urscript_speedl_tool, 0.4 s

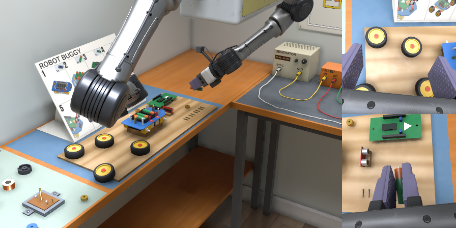R 89 709 1703, -69 64 34, 45 0 90, 13. L -210 634 1320, -55 61 57, 72 0 69, 94. Base. Camera 1672, 0 44 90, 100 1 0

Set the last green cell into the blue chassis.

speedl(in_tool([0.068, -0.211, 0.056, -0.08, 0.03, 0.08]), a=5) # right
rq_move(255) # right
speedl(in_tool([0.000, 0.000, 0.000, 0.00, 0.00, 0.00]), a=5) # left
rq_move(0) # left
set_base([0.000, 0.000, 0.000])
